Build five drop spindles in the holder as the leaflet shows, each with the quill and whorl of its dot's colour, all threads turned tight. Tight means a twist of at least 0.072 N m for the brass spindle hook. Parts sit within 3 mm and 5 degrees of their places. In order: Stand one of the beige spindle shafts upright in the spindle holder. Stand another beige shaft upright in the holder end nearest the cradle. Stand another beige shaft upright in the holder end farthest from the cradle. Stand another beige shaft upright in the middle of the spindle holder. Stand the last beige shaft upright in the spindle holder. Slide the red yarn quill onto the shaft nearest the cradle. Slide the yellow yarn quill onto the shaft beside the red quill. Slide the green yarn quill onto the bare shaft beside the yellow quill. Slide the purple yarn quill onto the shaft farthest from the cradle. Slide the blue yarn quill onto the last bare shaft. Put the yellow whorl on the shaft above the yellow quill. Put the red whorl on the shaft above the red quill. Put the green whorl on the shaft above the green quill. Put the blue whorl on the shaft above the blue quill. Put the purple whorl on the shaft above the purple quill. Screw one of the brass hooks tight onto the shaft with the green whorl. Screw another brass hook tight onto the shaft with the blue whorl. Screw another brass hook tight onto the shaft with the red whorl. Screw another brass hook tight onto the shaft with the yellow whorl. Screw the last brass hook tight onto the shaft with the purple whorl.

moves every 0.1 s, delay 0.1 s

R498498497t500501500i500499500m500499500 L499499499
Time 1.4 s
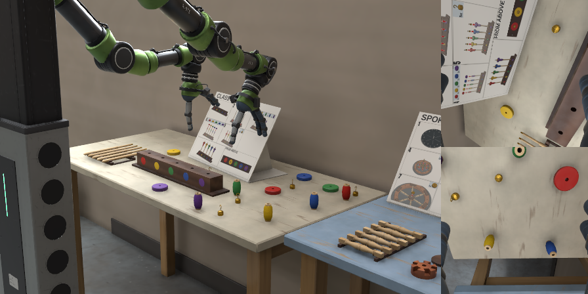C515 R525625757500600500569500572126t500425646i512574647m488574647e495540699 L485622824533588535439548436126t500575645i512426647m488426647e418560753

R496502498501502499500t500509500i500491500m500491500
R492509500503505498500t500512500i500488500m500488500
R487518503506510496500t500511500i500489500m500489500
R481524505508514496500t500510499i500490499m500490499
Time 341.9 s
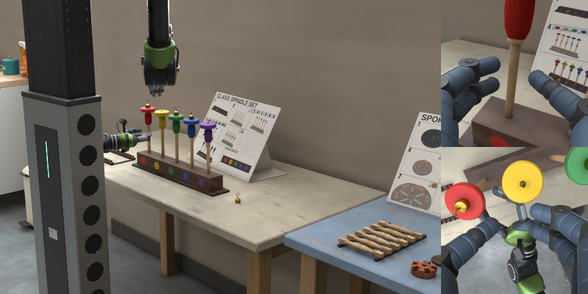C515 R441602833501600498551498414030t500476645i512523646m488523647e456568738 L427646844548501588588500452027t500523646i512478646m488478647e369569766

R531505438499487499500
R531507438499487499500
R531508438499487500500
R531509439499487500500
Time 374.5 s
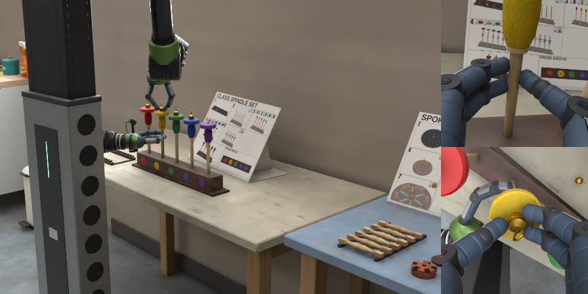C515 R446617835504600501600496500014t500485644i512516646m488515646e459564748 L445646834585500553553500415006t500512645i512488646m488488645e375571778

Rt500506498i500495499m500495499 L499500499500507500500
R500499498500507500500t500509496i500493497m500493497 L500499498500498500500
R501499499500535500500 L502499497500490500500
R501499500500556500500t500509496i500492497m500492497 L502499495500485500500
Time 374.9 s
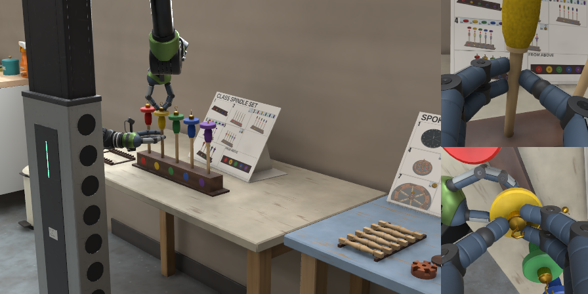C515 R445617835503600501593497536009t500487644i512513646m488512646e459562754 L445646834590500544544500410006t500512645i512488646m488488645e377572783

R500499500500567500500t500509497 L502499495501482500500i500510495m500510496
R500499501501572500500t500510496m500492497 L501499496500480500500
R500499501501572500500 L501499496500480500500
R500499500501569500500i500492497m500491497 L501499497500481500500
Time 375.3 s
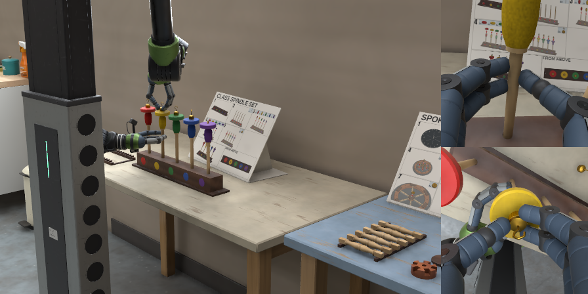C515 R446617835504600498593496464008t500488643i512513645m488512645e459566744 L445646834579500561561500421006t500512645i512488646m488488645e372571775

R500499500501563500500t500507498i500494498m500493498 L500500497500483500500
R500499501501546500500t500502499i500498499m500498499 L500501497500487500500
Rt500499500i500501500m500501500
R499500499501492500500t500499500i500502500m500502500 L499500499500502500500
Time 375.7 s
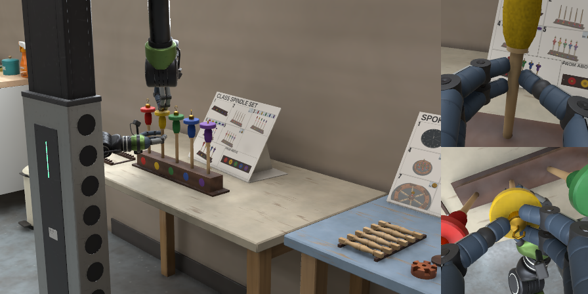C515 R446617836502600496543496410008t500487644i512513645m488512646e457569736 L445646834565500576576500435006t500512645i512488646m488488645e365570775

R499500497500465500500t500499500 L498499500500509500500
R499500497500444500500 L498499500500515500500
R499499497500433500500 L498499500500518500500
R498499498500428501500 L498500501500520501500
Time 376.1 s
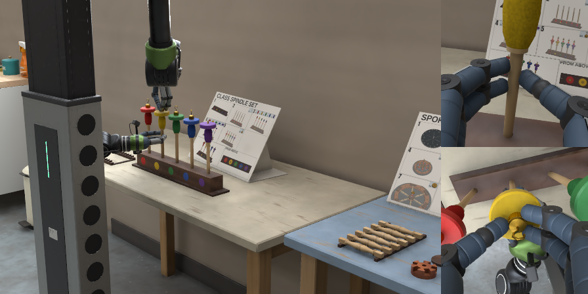C515 R446617836503600497565496424012t500486644i512515645m488514646e458568738 L445646834570499571571500430006t500512645i512488645m488488645e367570774

R498499498500427501500 L498501502500520501500
R499499498500430501500t500500499m500499499 L498501501500520501500
R499498497500437501500t500497501i500499501m500501500 L498500501500518500500
R499498497499454501500i500498501 L498500500500513500500
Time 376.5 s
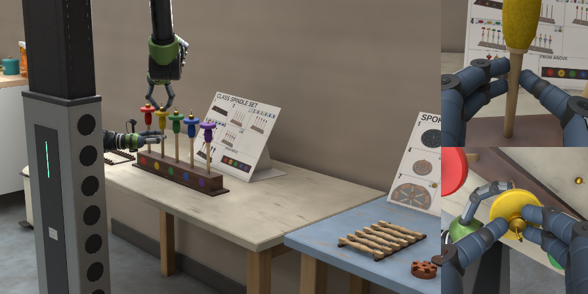C515 R446617835504600501600496500012t500485644i512515645m488514646e459564748 L445646834585500553553500415006t500512645i512488645m488488645e375571778

Rt500497502i500502501m500502501
R500499498499507500500t500504499i500498499m500497499 L500499498500498500500
R500499499500535500500t500510497i500494498m500492498 L501499497500490500500
R501499499500556500500t500501500i500499500m500501500 L502499496500484500500
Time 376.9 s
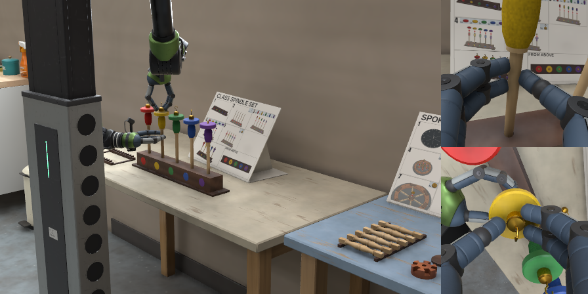C515 R445617835503600502593496536015t500483645i512515646m488515646e459562754 L445646834590500544544500410006t500512645i512488645m488488645e377572783

R500499500500567500500t500503499i500497499m500499500 L502499495501481500500
R500499500500571500500t500507497i500493497m500495498 L501499495501480500500
R500500501501572500500t500511496i500491497m500491497 L501499496500480500500
R500499501501569500500t500509496m500490496 L501499497500481500500
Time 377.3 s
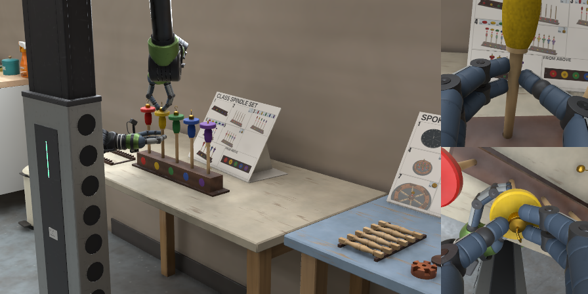C515 R446617835504600498593496464009t500487644i512512645m488514646e459566744 L445646834579500561561501421006t500512645i512488645m488488645e372571775

R500499501502563500500t500507497i500495498m500492497 L501500497500483500500
R500499500502546501500t500502499i500499499m500498499 L500501498500487500500
R500500500502527500500t500499500i500501500m500501500
R500499499501512500500t500498500i500502500m500502500
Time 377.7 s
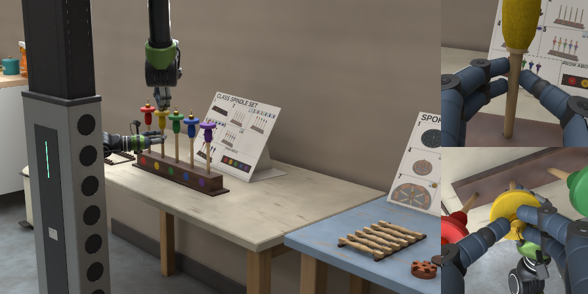C515 R446617836502600497543496410008t500487644i512511645m488514646e457569736 L445646834565500576576500435006t500512645i512488645m488488645e365570775

L500500498
hold
hold
Li500509497
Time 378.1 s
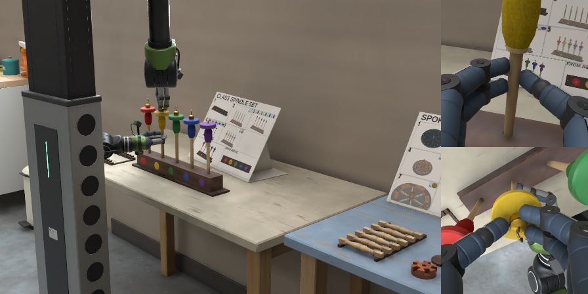C515 R446617836501600497533497406012t500486644i512513645m488517646e457569735 L445646834563500578578500437006t500512645i512488645m488488645e364570776

R499500499500497500500
R499500498500480500500 L499499499500505500500
R499500498500461501500 L499499500500510500500
R499499497500443501500m500499499 L499499501500515500500
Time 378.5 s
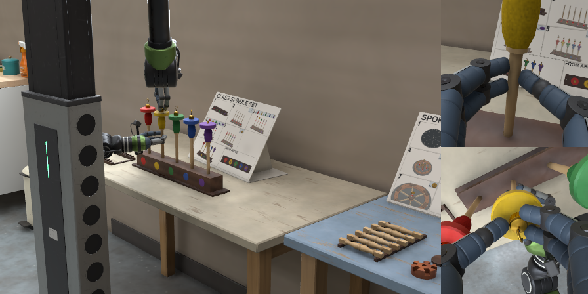C515 R446617836502600497545497411012t500486644i512513645m488517646e457569735 L445646834565500576576500435006t500512645i512488646m488488646e365570775

R499499498500433501500m500499500 L499499501500518500500
R498499498500429500500 L498500502500520500500
R498499498500428500500 L498500502500520500500
R499499498500431501500 L498500502500520500500
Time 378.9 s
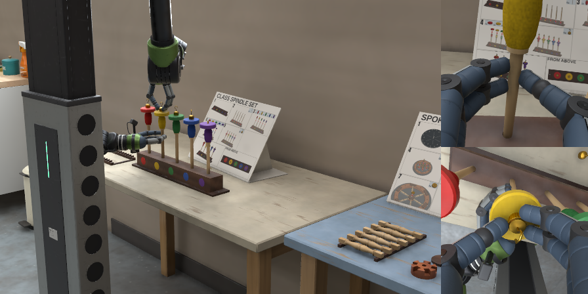C515 R446617835504600499595496468012t500485644i512513645m488516646e459567743 L445646834580500560560500420006t500512645i512488646m488488646e372571775

R499498498500437501500t500497502i500499501m500498501 L498500501500518500500
R499499497500454501500t500496502i500503502m500497501 L499500501500513501500
Rt500497501i500502501m500501500
R500499498499507500500t500505499i500496499m500497499 L501499498500498500500
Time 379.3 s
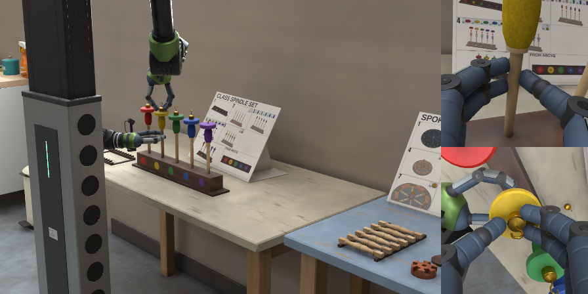C515 R445617835503600502593497536015t500482645i512514647m488514647e459562753 L445646834590500544544500410006t500512645i512488646m488488645e377572782

R500499499499535500500t500512496i500491497m500493497 L502499496500490500500
R500499500500556500500t500514495i500489496m500490497 L502499496501485500500
R500499500500567500500i500490496 L502499496501482500500
R500499501501571500500t500510496i500490496m500490496 L502499496501480500500
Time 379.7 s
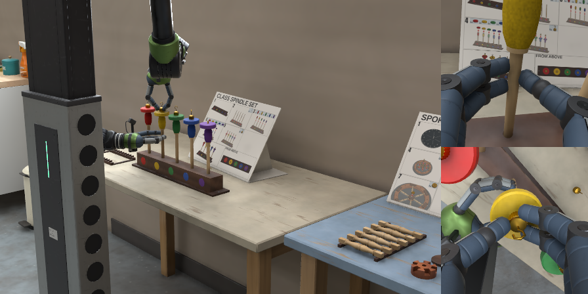C515 R445617835503600499600496496008t500488644i512512646m488513646e459564750 L445646834584500554554500416006t500512645i512488646m488488645e375571779

R500499501501572500500 L501499496500480500500
R500499501501569500500 L501499497500481500500
R501499501502563500500t500507497i500492497m500493497 L501500497500483500500
R500499501502546500500t500503499i500498499m500498499 L501501498500487500500
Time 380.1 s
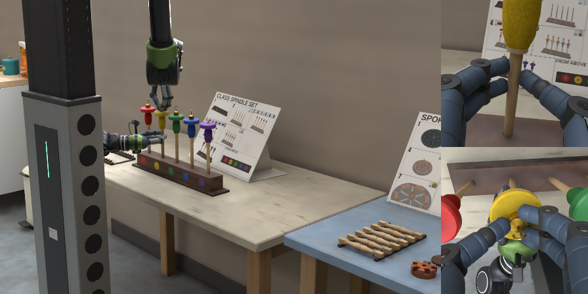C515 R446617836502600496563496423007t500488644i512512646m488512646e458568739 L445646834570500572572500430006t500512645i512488646m488488646e368570774

Rt500499500i500501500m500501500 L500501498
R499499499501493500500t500498500i500502500m500502500 L499499499500502500500
R499499498500465500500t500497500i500502500m500502500 L499499500500510500500
R499499497500444500500t500498500 L498499501500515500500
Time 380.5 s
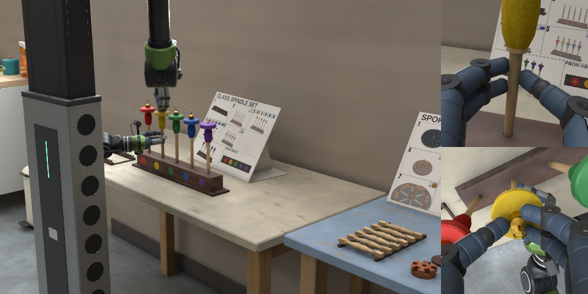C515 R446617836501600497545497411011t500486644i512514646m488515646e457569735 L445646834565500576576500435006t500512645i512488646m488488646e365570775

R499499497500433500500 L499500501500518500500
R499499498500429500500 L498500501500520500500
R499499498500428501500t500501500 L498500502500520500500
R499499498500430501500 L497500501499519500500
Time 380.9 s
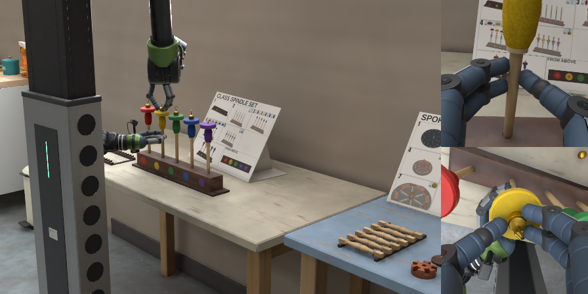C515 R446617835504600499595496468014t500485644i512515646m488515646e459567742 L445646834580499560560500420006t500512645i512488646m488488646e372571775

R499499498500437501500t500501501i500497500m500498500 L498500501499517501500
R499499498500454501500i500498499m500499500 L499500500500513500500
Rt500505498i500494498m500495499
R500499498499504500500t500510495i500491496m500491497 L500499498500499500500
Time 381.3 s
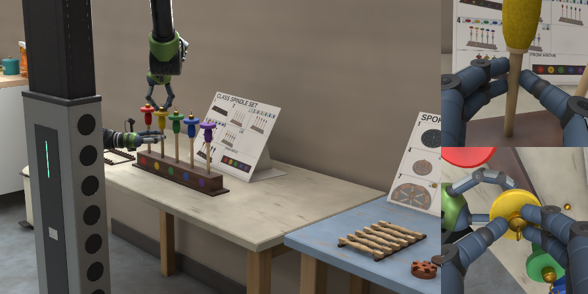C515 R445617835503600501593497536012t500485645i512514646m488514646e459562753 L445646834590500544544500410006t500512645i512488646m488488646e376572782

R500499499500528500500t500511495i500491497 L501499497500492501500
R500499499500547500500i500491497m500491497 L501499496500487500500
R500499499500556500500 L501499496501485500500
R500499500500560500500 L501499497501484500500
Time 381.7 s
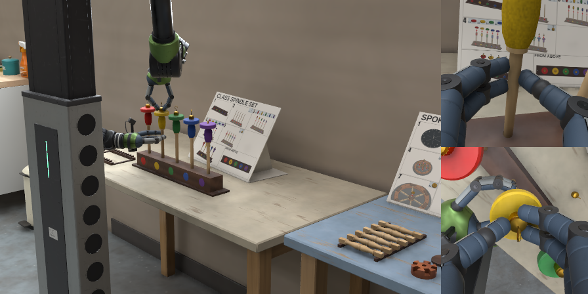C515 R445617835503600500600497504007t500488643i512512645m488513646e460563751 L445646834585500552552500415006t500512645i512488646m488488646e375571779

R500499501501560500500 L501500497500483500500
R500499501501557500500 L501500497500484500500
R500499500501552500500t500507498i500494498m500493498 L501500497500485500500
R500499500501538500500t500502499i500498499m500498499 L500500497500490500500
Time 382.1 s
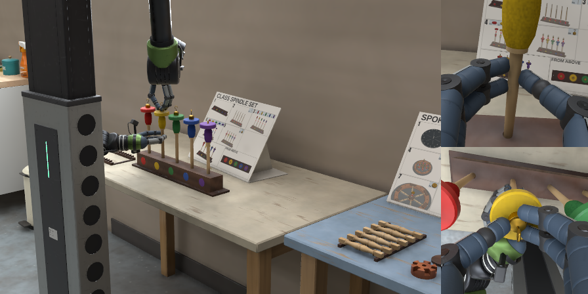C515 R446617836502600497578496438007t500488643i512512645m488513646e459567741 L445646834574500568568500426006t500512645i512488646m488488646e370571774

R500499499501523500500t500499500i500501500m500501500 L500500498500494500500
R500499499t500498500i500502500m500502500
R500499499
hold
